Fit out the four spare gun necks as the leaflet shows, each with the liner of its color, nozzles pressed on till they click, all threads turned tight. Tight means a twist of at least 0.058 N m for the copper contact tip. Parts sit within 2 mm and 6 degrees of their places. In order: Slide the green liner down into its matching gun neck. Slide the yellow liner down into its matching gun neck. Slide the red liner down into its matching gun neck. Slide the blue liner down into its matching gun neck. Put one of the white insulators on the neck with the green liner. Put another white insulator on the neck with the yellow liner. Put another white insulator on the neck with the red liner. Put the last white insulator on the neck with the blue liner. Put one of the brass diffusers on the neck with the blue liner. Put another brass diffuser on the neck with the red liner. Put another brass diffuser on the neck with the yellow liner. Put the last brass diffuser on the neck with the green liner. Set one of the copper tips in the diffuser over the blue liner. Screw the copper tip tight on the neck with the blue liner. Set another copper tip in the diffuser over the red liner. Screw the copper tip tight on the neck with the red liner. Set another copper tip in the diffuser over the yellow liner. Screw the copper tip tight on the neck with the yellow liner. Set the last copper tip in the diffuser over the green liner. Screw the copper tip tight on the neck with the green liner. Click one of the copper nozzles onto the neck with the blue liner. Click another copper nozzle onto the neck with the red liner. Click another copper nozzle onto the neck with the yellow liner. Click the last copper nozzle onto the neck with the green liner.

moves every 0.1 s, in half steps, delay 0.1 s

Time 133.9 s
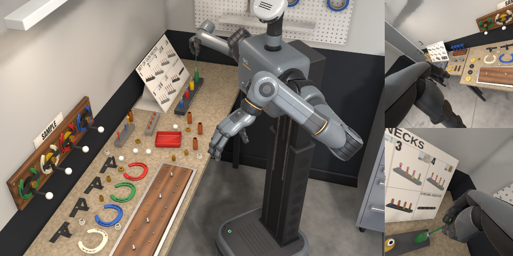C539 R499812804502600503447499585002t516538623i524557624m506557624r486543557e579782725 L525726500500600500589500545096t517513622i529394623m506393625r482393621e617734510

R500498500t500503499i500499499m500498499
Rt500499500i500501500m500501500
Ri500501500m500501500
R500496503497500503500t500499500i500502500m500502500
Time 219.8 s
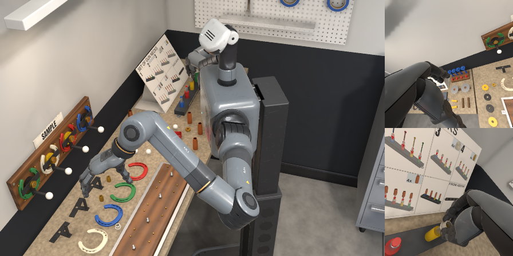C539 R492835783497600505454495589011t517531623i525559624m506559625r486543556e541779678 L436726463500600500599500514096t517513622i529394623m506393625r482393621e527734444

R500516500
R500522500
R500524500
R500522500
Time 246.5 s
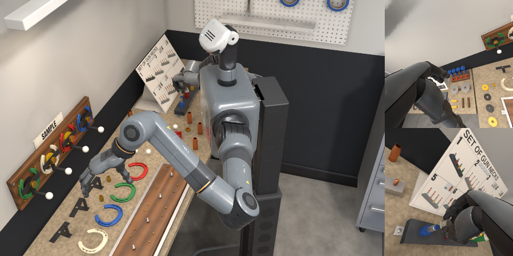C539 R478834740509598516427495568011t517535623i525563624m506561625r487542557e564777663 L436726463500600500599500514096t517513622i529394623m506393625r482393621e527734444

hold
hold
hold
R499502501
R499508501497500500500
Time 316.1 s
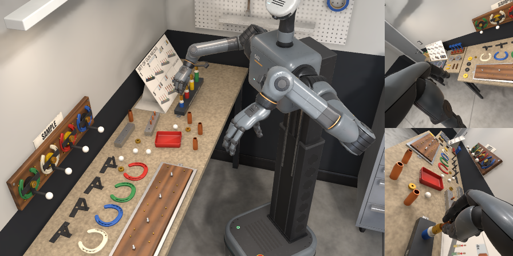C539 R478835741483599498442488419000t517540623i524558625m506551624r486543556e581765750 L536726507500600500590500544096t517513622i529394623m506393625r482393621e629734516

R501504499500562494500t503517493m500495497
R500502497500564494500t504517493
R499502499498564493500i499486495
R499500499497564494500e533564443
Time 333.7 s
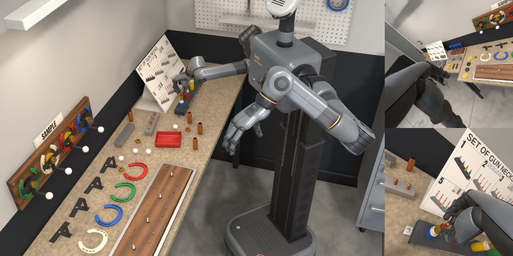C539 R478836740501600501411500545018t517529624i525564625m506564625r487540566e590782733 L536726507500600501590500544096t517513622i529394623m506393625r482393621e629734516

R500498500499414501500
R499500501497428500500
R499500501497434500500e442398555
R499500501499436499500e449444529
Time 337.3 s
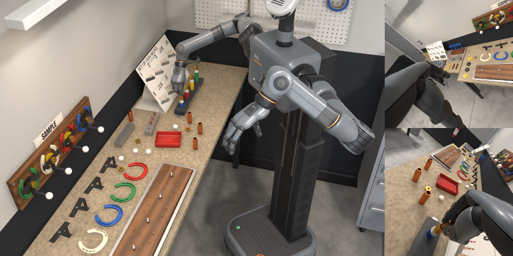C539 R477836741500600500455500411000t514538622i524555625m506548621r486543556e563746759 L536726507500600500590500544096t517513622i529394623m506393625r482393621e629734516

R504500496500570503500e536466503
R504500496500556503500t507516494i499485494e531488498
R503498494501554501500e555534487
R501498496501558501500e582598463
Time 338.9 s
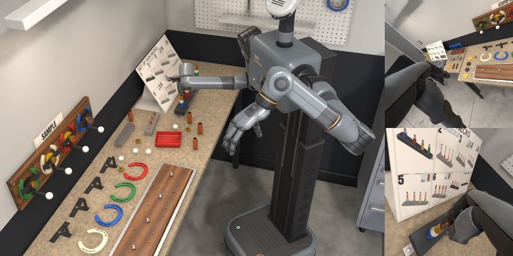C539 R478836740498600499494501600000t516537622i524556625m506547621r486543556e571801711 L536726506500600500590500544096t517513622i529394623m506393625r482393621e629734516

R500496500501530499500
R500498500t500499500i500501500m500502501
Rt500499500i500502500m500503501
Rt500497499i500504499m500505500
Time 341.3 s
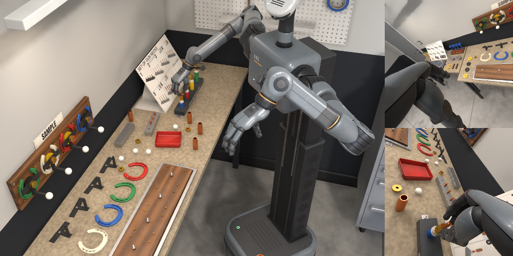C539 R477836741500600501418500443018t517530624i525564625m506564624r487540567e572740760 L536726506500600501590499544096t517513622i529394623m506393625r482393621e629734516

R500500500499412499500
R499500499499396499500
R496500499500392500500
R497500500500392500500
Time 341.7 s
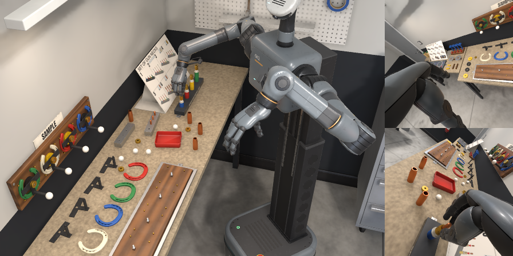C539 R478836740499600500466499406018t517530624i525564625m506564624r487540567e563752758 L537726507500600500590500544096t517513622i529394623m506393625r482393621e629734516

R499498501501392499500t500501500i500499500
R500498503501394499500t500506500i500495500m500496501e411498482
R500498503503394497500
R500500503504394498500t500506500i499494500m500495500
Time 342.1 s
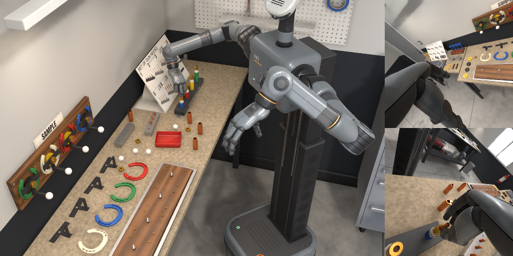C539 R477836740499600499544499410015t517531624i525563625m506563624r487540567e544755755 L536726507500600500590500544096t517513622i529394623m506393625r482393621e629734516

R499500501503392500500t500500499i499494500m500494500
R500500500501392499500i499494500m500494500
R501500499503394500500i499494500m500494500e466476493
R501500501503422500500t500505499i500496499m500498499e476462500
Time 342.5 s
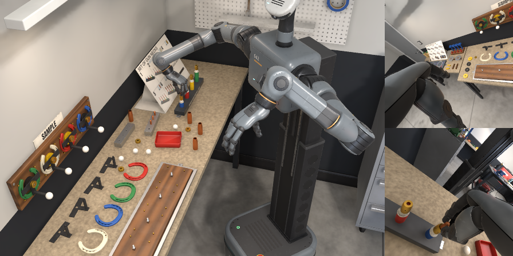C539 R477836740500600499595500470007t517533624i524557626m506556625r487540567e533754751 L536726507500600500590500544096t517513622i529394623m506393625r482393621e629734516

R500500503501464501500t501513497i499493497m500496497r500500498
Rt502520494i499489495m500494496r500500497
Rt502514496i499491496m500497498r500500497
Rt502506498i499493497m500501500r500500497
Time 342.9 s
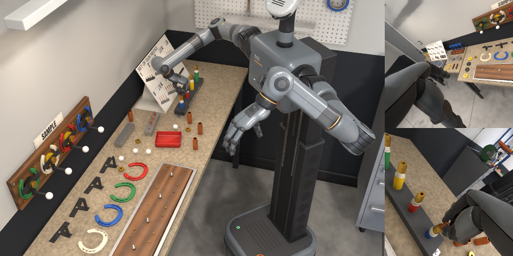C539 R477836740499600500600501506000t516537623i524556626m506550622r487540565e530749751 L536726506500600500590500544096t517513622i529394623m506393625r482393621e629734516

R501500501501528499500t503509497i499490496m500501500r500500497
R501500501500570500500r500500497
R500500503501598501500t504513496i499490496m500498499r500500497
R500500503500606500500t504516494i499488495m500497498r500500497
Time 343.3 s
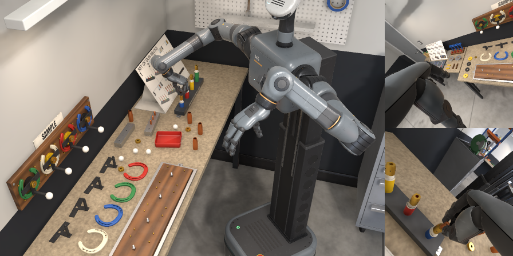C539 R477836740499600500598501481000t515537623i524556625m506550622r487540561e531751751 L536726506500600501590500544096t517513622i529394623m506393625r482393621e629734516

R503500503500606500500t505519493i499487495m500496498e541492518
R504500501500606500500t506521492i499486494m500496498r500501498
R504500501500608500500t508523490i499484493m500495497
R506500500500608500500t508526488i499483493m500494497r500501499e575482525
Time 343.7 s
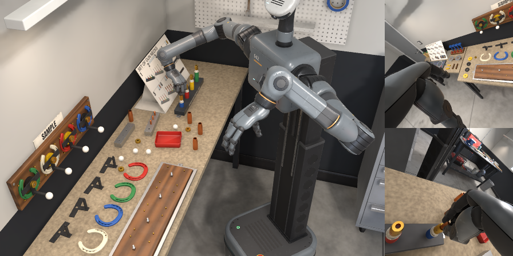C539 R477836740500600500554500416000t514538622i524555625m506548621r487541558e539750754 L536726507500600500590500544096t517513622i529394623m506393625r482393621e629734516

R506500500500606500500r500501499
R507500498500606503500t509527488i499482493m500493497r500501499e587470520
R506500497500606503500i499482492r500501499
R506500497500606500500m500493496e578462509
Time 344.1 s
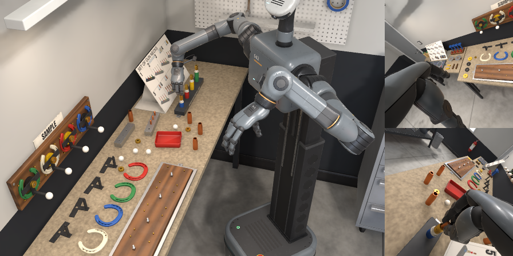C539 R477836741500600500477500403000t513539622i524555625m506548621r487542557e556745759 L536726507500600500590500544096t517513622i529394623m506393625r482393621e629734516

R506500497500590500500
R507500495500566503500
R506502497501550501500e514462502
R504502496500544500500t511527488e525498499
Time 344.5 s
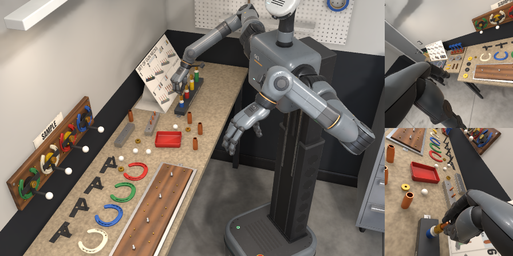C539 R477836741500600500422500438000t513539622i524555625m506548621r486543556e566735761 L536726507500600500590500544096t517513622i529394623m506393625r482393621e629734516

R504500496499542501500e552536493
R504498496500548503500e582590478
R501498496501556501500
R501498496501560501500
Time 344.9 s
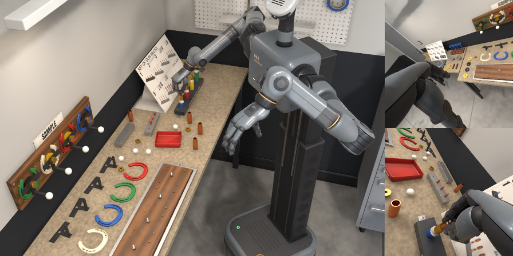C539 R477836741500600499405500467000t513539622i524555625m506548621r486543556e577743759 L536726507500600500590500544096t517513622i529394623m506393625r482393621e629734516

R501498496501568501500
R501498496501584501500t512526488
R500498497501600501500
R500498497501608501500
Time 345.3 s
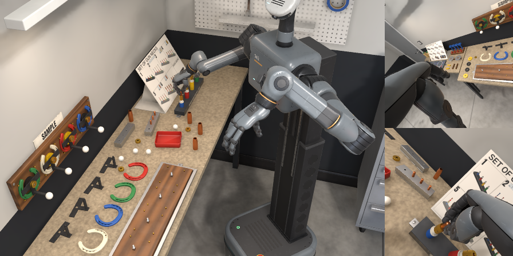C539 R478836741500600499402500520000t513539622i524555625m506548621r486543556e591771743 L536726507500600500590500544096t517513622i529394623m506393625r482393621e629734516

R500498500503608500500
R499498504503608500500t507526488i499483493
R499498504503608500500t506527488i499482493m500493497e418568420
R500498503503608500500e405552432
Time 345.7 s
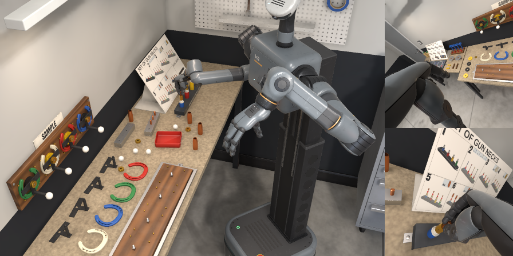C539 R478837740499600498445501584000t514540622i524554625m506547621r486543556e583794721 L536726506500600501590500544096t517513622i529394623m506393625r482393621e629734516

R504498504501600499500e407536448
R504498504501574499500t509525488i499486493 L502498504
R506498503501544499500t510524489i499487494 L503498503
R507498504501520499500t510526488i499487493m500491495
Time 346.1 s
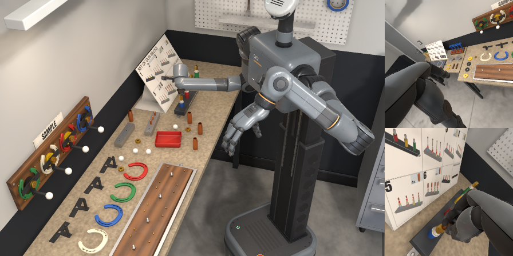C539 R477837740499600500512501599000t510541622i524550624m506548622r486543556e565802709 L535726506500600500590499544096t517513622i529394623m506393625r482393621e629734516

hold
R507498501t510527488i499485493m500490495 L507498501
hold
hold
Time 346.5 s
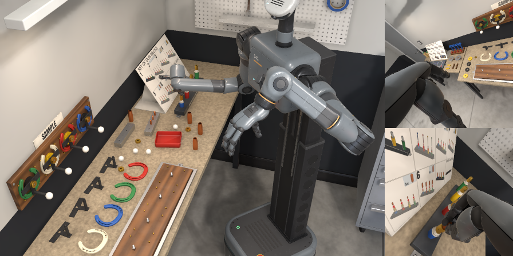C539 R477837739499600500521500598000t510542622i524551624m506549622r486543556e562803707 L536726506500600500590500544096t517513622i529394623m506393625r482393621e629734516

R507496504t510525488i499486493m500490495
Rt509515494i500494497m500498498r500499503
Rt506498500i501506500m500509502r500500506
Rt505489502i501512501m500515503r500498509
Rt506487502i501514501m500516503
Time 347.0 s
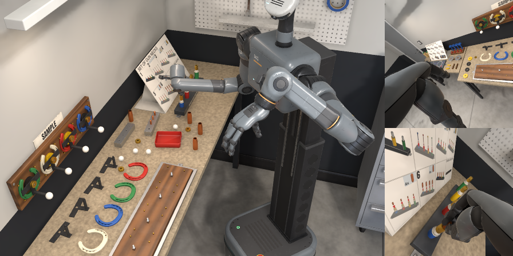C539 R477837739499600500521500598000t511541622i524552624m506550622r487542559e562803707 L536726506500600501590499544096t517513622i529394623m506393625r482393621e629734516

R509494508i501514501m500516504r500499504
Rt502496500i501506499m500508501r500500502
Ri500500499m500499500
Rt500501500i500498500
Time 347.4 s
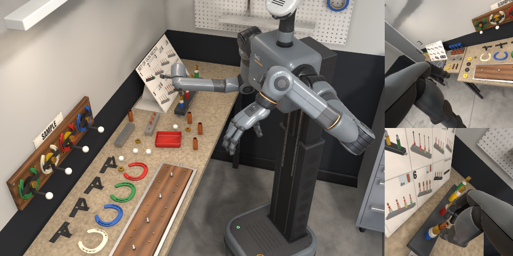C539 R479836740499600500522500598022t517529624i525567625m506567625r487540566e562803707 L536726507500600500590500544096t517513622i529394623m506393625r482393621e628734516

R496500496 L498502496
R497496497i500499500
R500478500500496500500i500499500
R500460500499492499500
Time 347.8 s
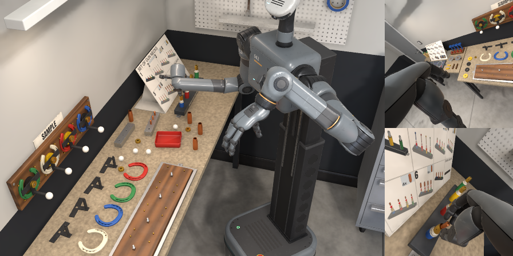C539 R478836740500600500521500598019t517530624i525565624m506564625r487540567e562803707 L536726506500600501590500544096t517513622i529394623m506393625r482393621e629734516

R491456492498482496500e494494522
R479460481500470494500 L499500501
R463474466500464492500
R451488453500464492500
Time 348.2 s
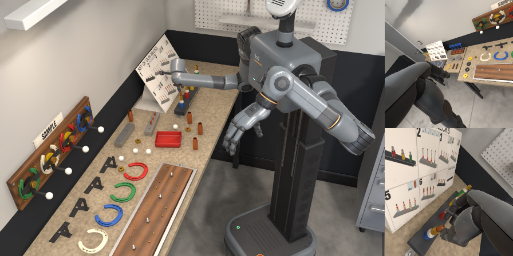C539 R476827738502600500507500600018t517530624i525564625m506564625r487540567e561802711 L536726507500600500590500544096t517513622i529394623m506393625r482393621e629734516

R442500442501466493500
R436510437501464493500
R433516434501464493500e453494498
R435520435501464493500e452492497
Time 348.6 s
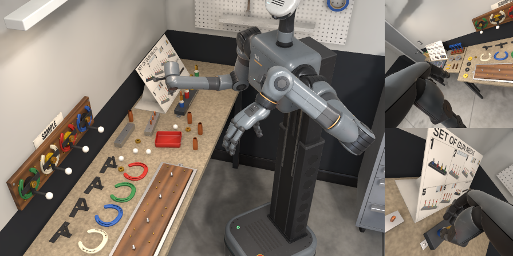C539 R464826726508600502480499598018t517530624i525564625m506564625r487540567e552801711 L536726507500600500590500544096t517513622i529394623m506393625r482393621e629734516

R435522435501464493500e453492492
R437524435501464493500
R437524438503464494500
R440524441504464496500
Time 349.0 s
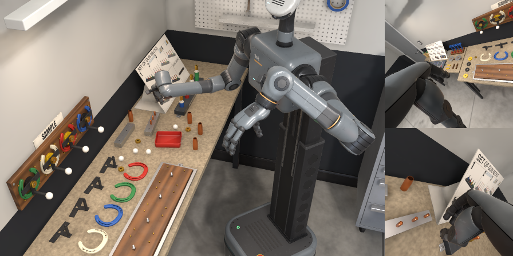C539 R449831712513599507454500589018t517530624i525564625m506564625r487540567e541799710 L536726507500600500590500544096t517513622i529394623m506393625r482393621e629734516

R451528447504464496500
R463530461503466494500
R479532478501472496500
R492532490501480499500
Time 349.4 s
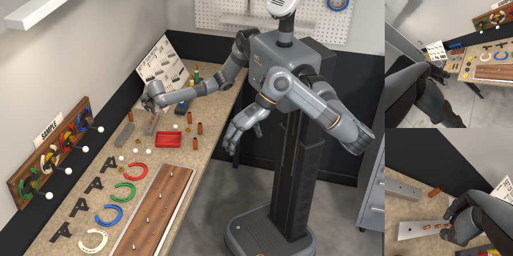C539 R438837701515598514432500574018t517530624i525564625m506564625r487540567e533797707 L536726507500600500590500544096t517513622i529394623m506393625r482393621e629734516

R500522497
hold
hold
hold
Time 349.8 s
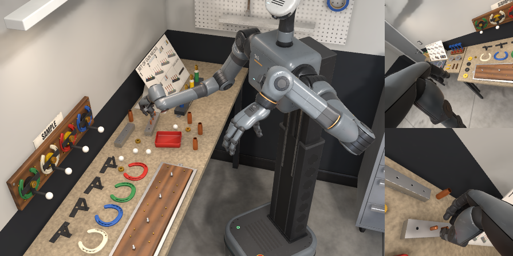C539 R437841700515598516426500567018t517530624i525564625m506564625r487540567e534797708 L536726507500600500590500544096t517513622i529394623m506393625r482393621e629734516

R500514508
R501532517
R501544514500498500500
R500546506
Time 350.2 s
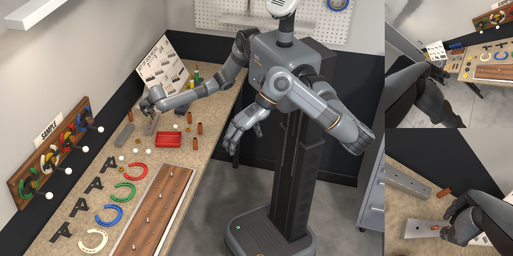C539 R437845701515598516426500567018t517530624i525564625m506564625r487540567e534798708 L536726507500600500590500544096t517513622i529394623m506393625r482393621e629734516

R501542501e501500501
R500532500t500503500i500498500m500497500
R500518500t500505500i500496500m500495500
R499508499i500495500m500495500
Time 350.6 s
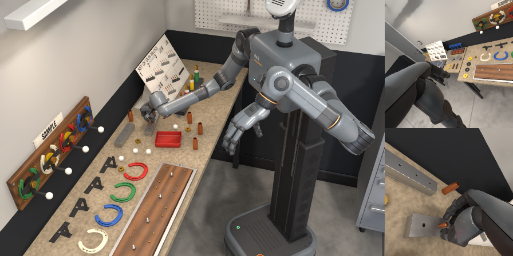C539 R437854702515598516426500567017t517530624i525564625m506563625r487540567e535798708 L536726507500600500590500544096t517513622i529394623m506393625r482393621e629734516

Rt500505500i500495500m500495500
Rt500504500i500495500m500495500
Rt500505500i500495500m500495500
Rt500499500i500500499m500495500
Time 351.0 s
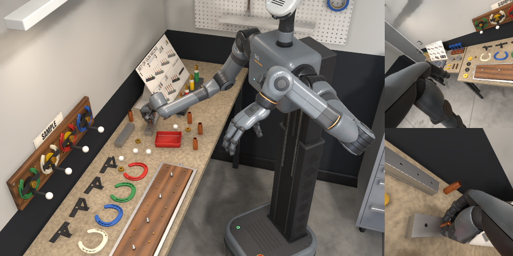C539 R437855702514598516426500567006t517536624i525558625m506557625r487540567e535798708 L536726507500600500590500544096t517513622i529394623m506393625r482393621e629734516

R501500501t500504499i500498499m500499499
Rt501509497i500496498m500499498r500500498
Rt502513495i499493498m500497497r500500497
Rt502511496r500500497
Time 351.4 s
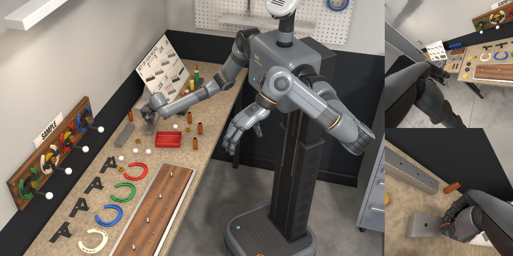C539 R437855702514598516426500567002t516537624i524558625m506553624r487541566e535798708 L536726507500600500590500544096t517513622i529394623m506393625r482393621e629734516

Ri499492497m500498499r500500497
Ri499490497r500500497
R500496500r500500497
R501480501i499491497r500500497
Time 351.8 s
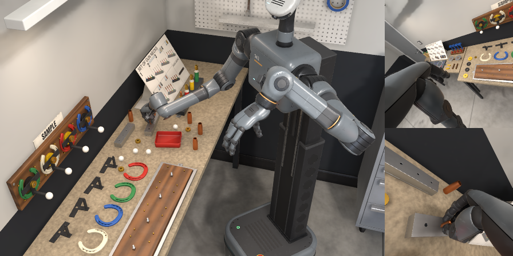C539 R437855702514598516426500567000t516539623i525559625m506551622r487541562e535798708 L536726507500600500590500544096t517513622i529394623m506393625r482393621e629734516

R504462504499500501500
R514448518500500503500r500501497
R526442531500500503500
R541440548
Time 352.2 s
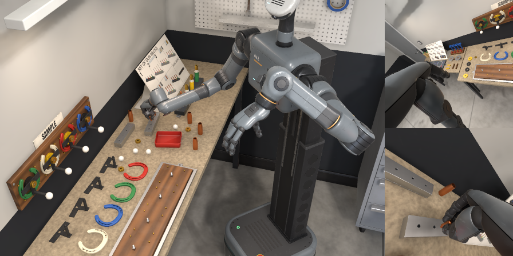C539 R439848704513598516426499567000t516539623i524558625m506551622r487541559e537798710 L536726507500600500590500544096t517513622i529394623m506393625r482393621e629734516

R550444561499500501500t503509497r500501499
R556448569499500504500e562490554
R557452571e565484553
R559458572499500501500
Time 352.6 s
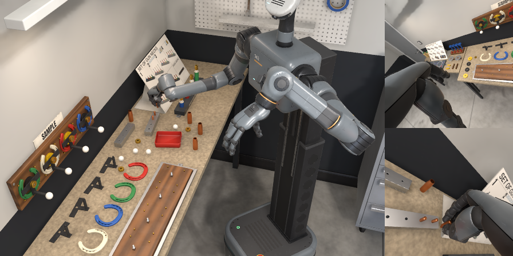C539 R449835716511598515425498567000t516539623i524558625m506551622r487542557e549797720 L536726507500600500590500544096t517513622i529394623m506393625r482393621e629734516

R559460572499500501500
R559462572500500503500
R560462574
R562464575500502503500e572472528
